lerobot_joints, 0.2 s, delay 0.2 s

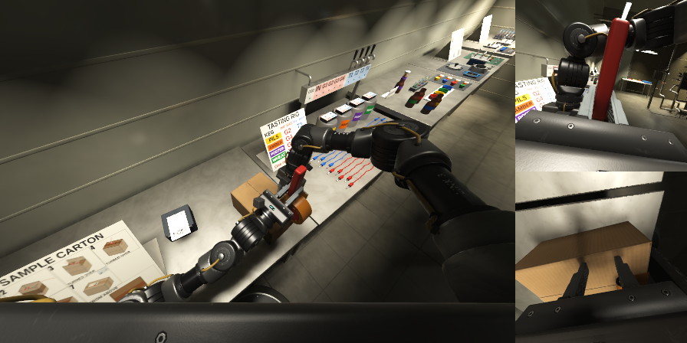R joints 81 15 -108 74 -65 9 17, 536 -118 143, -14 16 -98, -73 -68 0, 48. L joints 8 7 -56 112 9 -10 5, 440 -123 332, 65 -73 21, -74 -67 -5, 22. Torso joints 873. Base. Head 0 50. Camera 125 -1 785, 64 0 -77, 0 -100 0
{"right_j1.pos": 80.9, "right_j2.pos": 15.1, "right_j3.pos": -107.6, "right_j4.pos": 74.2, "right_j5.pos": -64.7, "right_j6.pos": 8.6, "right_j7.pos": 17.0, "right_grip.pos": 43, "left_j1.pos": 8.1, "left_j2.pos": 6.6, "left_j3.pos": -56.2, "left_j4.pos": 111.7, "left_j5.pos": 9.4, "left_j6.pos": -9.6, "left_j7.pos": 4.5, "left_grip.pos": 20, "t1.pos": 873.2, "forward.pos": 0.0, "left.pos": 0.0, "turn_left.pos": 0.0, "pan.pos": 0.1, "tilt.pos": 50.0}

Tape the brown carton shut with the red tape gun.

{"right_j1.pos": 80.1, "right_j2.pos": 14.8, "right_j3.pos": -108.0, "right_j4.pos": 72.9, "right_j5.pos": -64.2, "right_j6.pos": 8.6, "right_j7.pos": 16.8, "right_grip.pos": 43, "left_j1.pos": 8.1, "left_j2.pos": 6.8, "left_j3.pos": -55.5, "left_j4.pos": 111.5, "left_j5.pos": 9.3, "left_j6.pos": -9.7, "left_j7.pos": 6.5, "left_grip.pos": 0, "t1.pos": 872.1, "forward.pos": 0.0, "left.pos": 0.0, "turn_left.pos": 0.0, "pan.pos": 0.0, "tilt.pos": 50.0}
